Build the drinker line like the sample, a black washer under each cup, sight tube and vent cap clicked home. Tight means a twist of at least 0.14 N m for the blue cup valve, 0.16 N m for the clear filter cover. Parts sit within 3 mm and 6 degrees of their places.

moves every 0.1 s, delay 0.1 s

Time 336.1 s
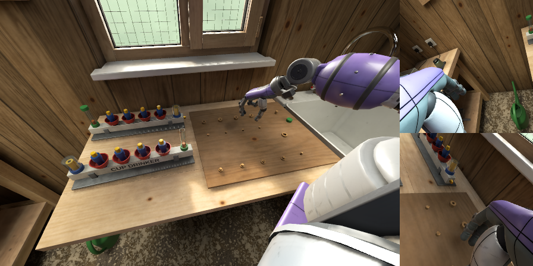C544 R553587367499600500425500566042t515518625i524575625m506575625r490540566e610531290 L381531223500600500569500428096t515512623i521394624m504394625r487393622e408525143 E456544

R546516519500510499500e501503497
R546515519500510500500e500505500
R546515519500509500500e499507502
R547515519501509499500
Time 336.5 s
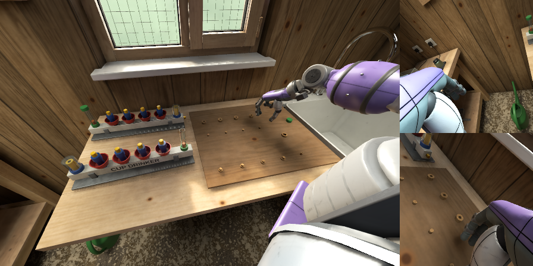C544 R573593375499600499436500577042t515518625i524575625m506575625r490540566e611532289 L381531223500600500569500428096t515512623i521394624m504394625r487393622e408524143 E456544

R546515519501510499500
R546514519500510500500
R547514520500509500500
R546514519500509499500
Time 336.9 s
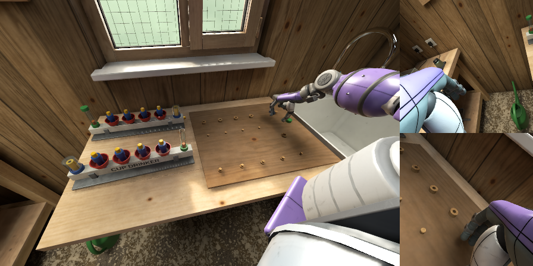C544 R593600384499600500447500585042t515518625i524575625m506575625r490540566e609535292 L381532223500600500569500428096t515512623i521394624m504394625r487393622e408524143 E456544

R542513517500509499500
R535511515500508499500
R525510511501506499500
R516508507
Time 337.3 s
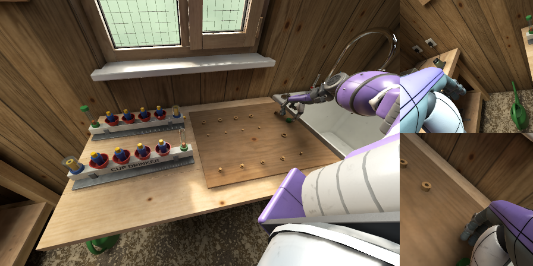C544 R610605391499600499457500590042t515518625i524575625m506575625r490540566e604538301 L381532223500600500569500428096t515512623i521394624m504394625r487393622e408524143 E456544

R508505503
R502502501500501500500
hold
hold
